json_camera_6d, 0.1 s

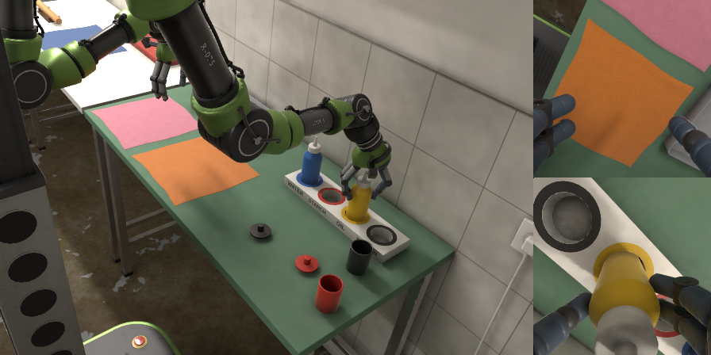R 237 39 1227, -8 80 59, -100 -9 -2, 44, tips 0 -30 145, 12 30 146, -12 31 147. L -258 -246 1348, -8 80 59, 46 -50 74, 77, tips 0 48 146, 12 -47 147, -12 -47 147. Base. Camera 845, 8 -80 -59
{"right": {"position": [0.237, 0.039, 1.227], "rotation": [-0.037, 0.593, -0.804, -0.996, -0.089, -0.020], "gripper": 0.044, "thumb": [0.000, -0.030, 0.145], "index": [0.012, 0.030, 0.146], "middle": [-0.012, 0.031, 0.147]}, "left": {"position": [-0.258, -0.246, 1.348], "rotation": [-0.885, -0.327, 0.330, 0.458, -0.499, 0.736], "gripper": 0.077, "thumb": [0.000, 0.048, 0.146], "index": [0.012, -0.047, 0.147], "middle": [-0.012, -0.047, 0.147]}, "base": [0.000, 0.000, 0.000]}

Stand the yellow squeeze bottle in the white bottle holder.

{"right": {"position": [0.237, 0.043, 1.230], "rotation": [-0.037, 0.594, -0.804, -0.996, -0.089, -0.020], "gripper": 0.029, "thumb": [0.000, -0.018, 0.142], "index": [0.012, 0.019, 0.144], "middle": [-0.012, 0.020, 0.144]}, "left": {"position": [-0.259, -0.246, 1.348], "rotation": [-0.886, -0.327, 0.330, 0.458, -0.499, 0.735], "gripper": 0.078, "thumb": [0.000, 0.048, 0.146], "index": [0.012, -0.047, 0.147], "middle": [-0.012, -0.047, 0.147]}, "base": [0.000, 0.000, 0.000]}
